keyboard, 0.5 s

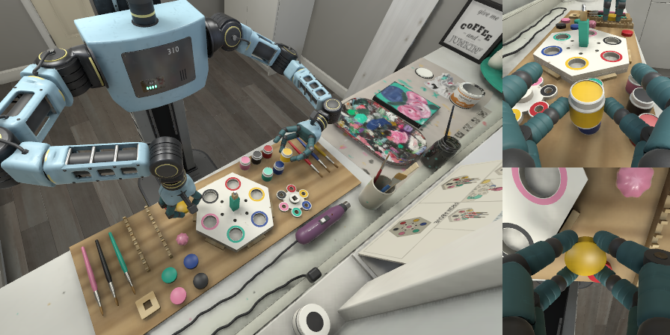R -143 647 322, 1 100 0, -78 1 -63, 13, tips 19 -15 129, 19 14 129, -19 15 130, -19 -15 130. L 164 616 515, -70 20 -69, -70 0 71, 78, tips 19 47 131, 19 -47 131, -19 -23 130, -19 24 130. Base. Camera 720, 6 81 58, 100 -7 0

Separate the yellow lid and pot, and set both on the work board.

R> a15 f37 s8 e2 x13 thumb 0 -5 3 index 0 7 4 middle 0 7 5 ring 0 -7 4 L> d10 f50 w8 x1
